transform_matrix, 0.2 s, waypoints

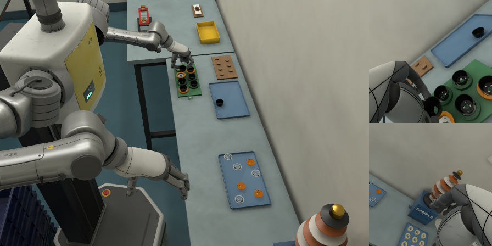R 418 -377 1241, 5 1 -100, 98 18 5, 104, tips 9 -10 133, 25 112 135, 7 113 135, -11 113 131. L 306 579 863, 4 0 -100, -98 -19 -4, 20, tips 16 -25 122, 17 -74 123, 7 -48 68, -11 -47 61. Base. Camera 577 -823 1920, -14 69 -71, 99 16 -3
right matrix: -0.181 0.982 0.052 0.418 0.983 0.181 0.007 -0.377 -0.003 0.052 -0.999 1.241; gripper: 0.104; thumb: 0.009 -0.010 0.133; index: 0.025 0.112 0.135; middle: 0.007 0.113 0.135; ring: -0.011 0.113 0.131
left matrix: 0.190 -0.981 0.044 0.306 -0.982 -0.190 0.003 0.579 0.006 -0.043 -0.999 0.863; gripper: 0.020; thumb: 0.016 -0.025 0.122; index: 0.017 -0.074 0.123; middle: 0.007 -0.048 0.068; ring: -0.011 -0.047 0.061
base: 0.000 0.000 0.000

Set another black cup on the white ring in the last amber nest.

right matrix: -0.181 0.982 0.051 0.418 0.983 0.181 0.007 -0.376 -0.003 0.052 -0.999 1.241
left matrix: 0.225 -0.974 0.037 0.294 -0.974 -0.224 0.011 0.585 -0.002 -0.039 -0.999 0.844; gripper: 0.005; thumb: 0.016 -0.030 0.121; index: 0.018 -0.069 0.122; middle: 0.007 -0.048 0.069
